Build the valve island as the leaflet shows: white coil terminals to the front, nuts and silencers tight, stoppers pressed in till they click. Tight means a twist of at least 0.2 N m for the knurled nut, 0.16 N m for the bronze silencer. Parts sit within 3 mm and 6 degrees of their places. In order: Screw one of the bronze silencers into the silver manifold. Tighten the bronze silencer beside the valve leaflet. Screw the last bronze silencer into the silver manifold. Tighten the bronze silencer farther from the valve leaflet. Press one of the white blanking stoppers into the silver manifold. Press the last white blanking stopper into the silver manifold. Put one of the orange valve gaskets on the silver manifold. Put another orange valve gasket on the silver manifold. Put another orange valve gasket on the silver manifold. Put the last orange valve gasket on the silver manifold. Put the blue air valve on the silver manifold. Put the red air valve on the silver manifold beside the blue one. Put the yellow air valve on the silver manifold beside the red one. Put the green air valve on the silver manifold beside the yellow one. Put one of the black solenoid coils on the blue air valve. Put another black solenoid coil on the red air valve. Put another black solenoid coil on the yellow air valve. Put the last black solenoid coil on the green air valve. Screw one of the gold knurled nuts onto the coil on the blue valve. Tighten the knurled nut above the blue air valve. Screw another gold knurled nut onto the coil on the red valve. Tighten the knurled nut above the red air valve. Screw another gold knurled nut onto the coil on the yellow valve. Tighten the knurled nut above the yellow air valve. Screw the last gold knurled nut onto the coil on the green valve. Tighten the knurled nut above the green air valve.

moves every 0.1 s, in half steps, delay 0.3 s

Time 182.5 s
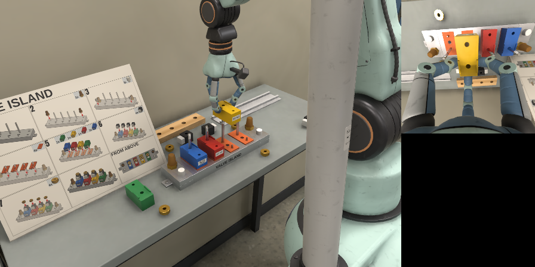C533 R510606456502600497401502490035t500473646i524513646m481511645e551489406

R498506499
R500508500
R500510500
R500512500
R500514500
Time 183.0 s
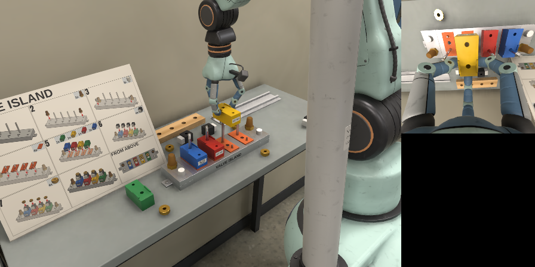C533 R510609456504600497401503489035t500473646i524513646m481511645e550490407

R500514500
R500512500
R500510500
R500506500
R500504500
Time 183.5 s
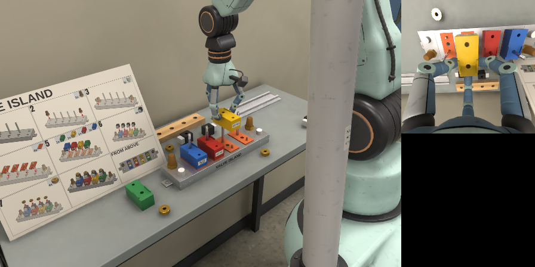C533 R510613456503600497401503489035t500473646i524513646m481511645e548491409

hold
Rt501511496i488488493m505499499
hold
hold
R500508500
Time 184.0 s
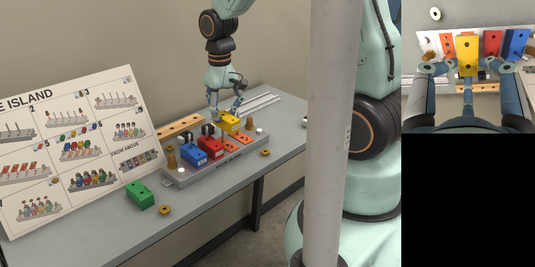C533 R510614456504600497401503489035t500473646i524513646m481511645e548491410

R500518500
R500528500
R500536500
R500536500
R501532498
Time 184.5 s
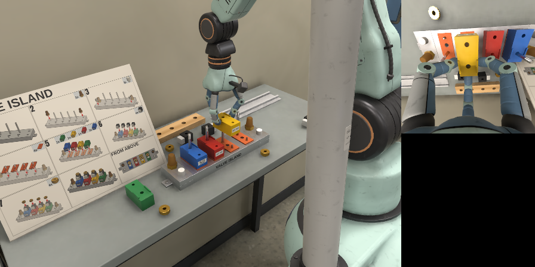C533 R510618456504600497401503489035t500473646i524513646m481512646e546492412

R501526498
R500520500
R500514500
R500512500
R500512500
